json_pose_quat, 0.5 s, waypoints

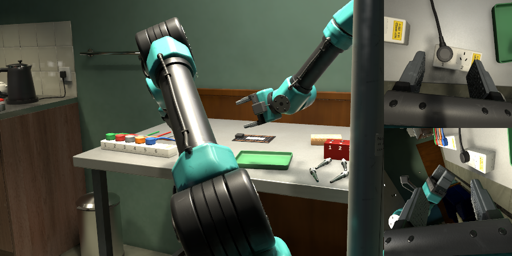R 750 -74 178, 72 59 -36, -28 -22 -93, 65. L 858 100 129, 44 -43 -79, -71 -70 -2, 65. Camera -633 386 448, 96 -20 -21, -21 -98 -4
{"right": {"position": [0.750, -0.074, 0.178], "rotation": [0.514, -0.743, 0.354, -0.240], "gripper": 0.065}, "left": {"position": [0.858, 0.100, 0.129], "rotation": [0.118, 0.872, -0.368, 0.302], "gripper": 0.065}}

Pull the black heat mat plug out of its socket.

{"right": {"position": [0.764, -0.059, 0.176], "rotation": [0.516, -0.765, 0.290, -0.253]}, "left": {"position": [0.880, 0.083, 0.111], "rotation": [0.112, 0.885, -0.343, 0.296]}}
